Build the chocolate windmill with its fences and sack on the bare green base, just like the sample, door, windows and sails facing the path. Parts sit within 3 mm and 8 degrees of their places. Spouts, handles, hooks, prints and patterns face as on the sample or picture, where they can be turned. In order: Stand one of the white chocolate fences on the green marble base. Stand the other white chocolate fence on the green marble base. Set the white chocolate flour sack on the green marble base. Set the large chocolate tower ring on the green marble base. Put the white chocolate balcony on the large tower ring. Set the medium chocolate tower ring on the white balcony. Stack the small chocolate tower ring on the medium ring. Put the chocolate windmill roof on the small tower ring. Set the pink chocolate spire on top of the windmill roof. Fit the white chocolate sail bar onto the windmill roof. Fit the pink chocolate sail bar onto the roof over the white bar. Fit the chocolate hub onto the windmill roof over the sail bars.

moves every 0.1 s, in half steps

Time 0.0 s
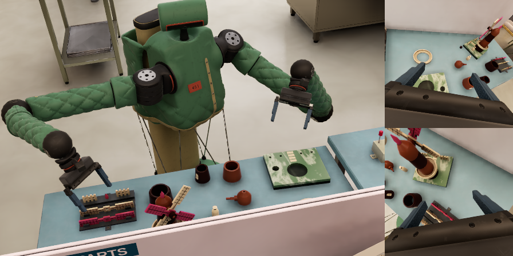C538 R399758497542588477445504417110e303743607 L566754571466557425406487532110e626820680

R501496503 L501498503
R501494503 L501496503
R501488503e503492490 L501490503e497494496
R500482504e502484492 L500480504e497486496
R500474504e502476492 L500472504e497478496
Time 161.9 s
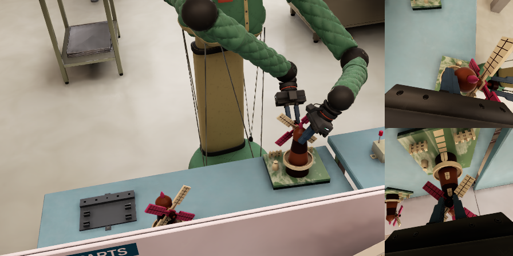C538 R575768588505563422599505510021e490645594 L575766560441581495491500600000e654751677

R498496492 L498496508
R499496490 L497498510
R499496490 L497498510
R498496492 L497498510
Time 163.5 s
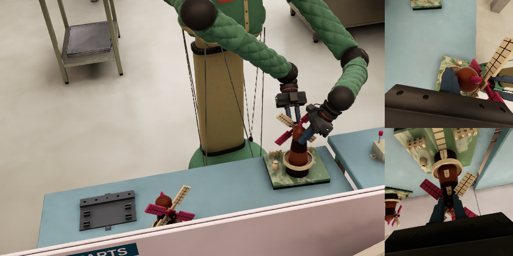C538 R575768585505563422599505510021e489645594 L575767559441581495491500600000e654751676

hold
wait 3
L495496502
hold
L495496502
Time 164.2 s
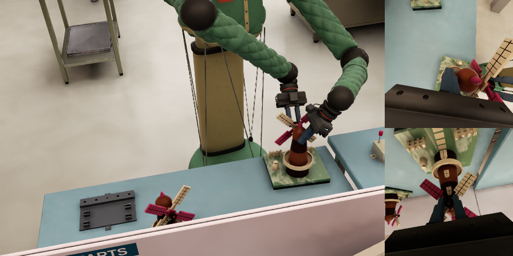C538 R575768585505563422599505510021e489645594 L575767560441581495491500600000e654751676

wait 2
R497496501 L498498499
R498496499500500500515 L497498496
L498496495
L498496495
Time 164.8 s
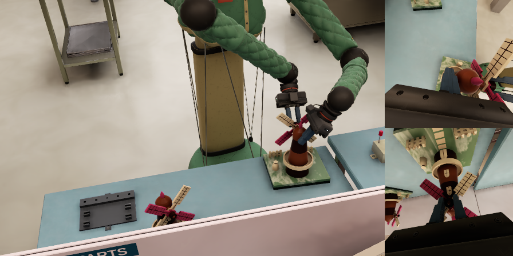C538 R575768585505563422599505510021e489645594 L575767559441581495491500600000e654751676

R497498501 L498496495
R497498501 L497498496
L497496496
hold
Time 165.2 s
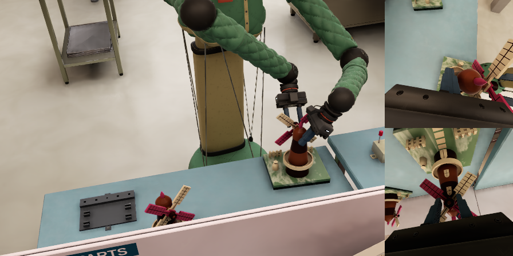C538 R575768585505563422599505510036e489645594 L575767557441581495491500600000e653750675

L497496501
hold
R497496505 L499494502
R498492517 L503484490
R496486532 L509470475
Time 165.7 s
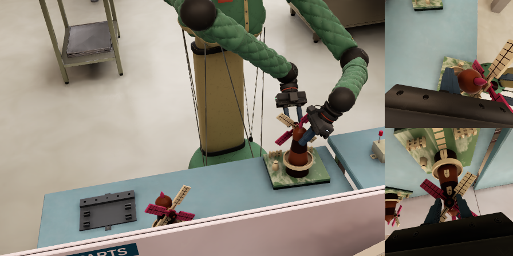C538 R575767586505563422599505510036e489645594 L575766557441581495491500600000e653750674

R494480549 L515454460
R493476562 L520444451498500499540e476462448
R493472571 L520438447498500499540
R493470576500500500524 L519436444500500500540
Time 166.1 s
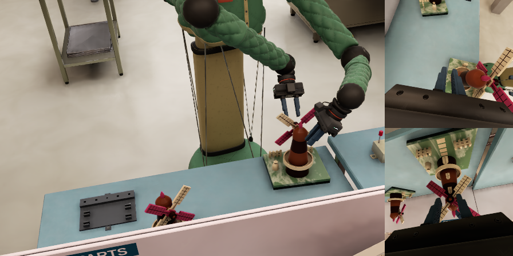C538 R574763598505563422599505510036e492642595 L579756547442581495491500600024e651743666

R493472571 L519442449500500500536
R493478562 L517454461
R495486538 L507474479
hold
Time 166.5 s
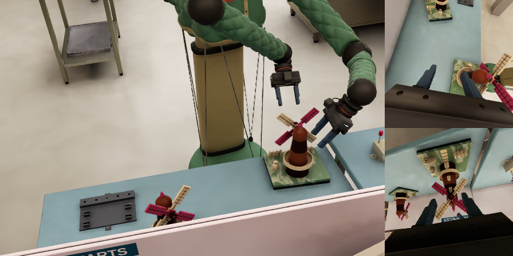C538 R574759610505563422599505510060e496641596 L583747538441581495491500600060e649735659

R496498503
hold
hold
hold
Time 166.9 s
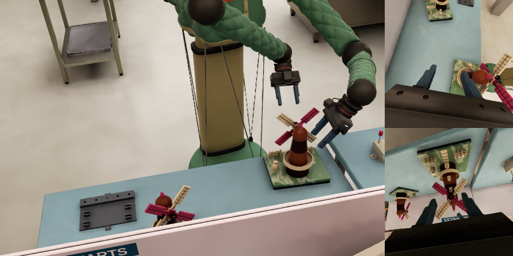C538 R573759610505563422599505510060e496641596 L583747538441581495491500600060e649735659

hold
hold
hold
hold
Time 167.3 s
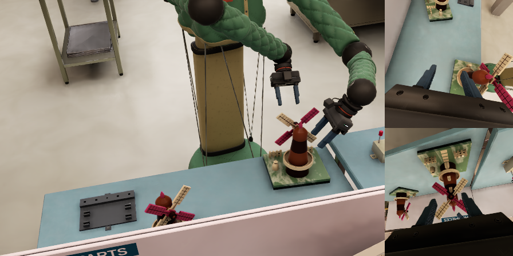C538 R573759610505563422599505510060e496641596 L583747538441581495491500600060e649735659

done
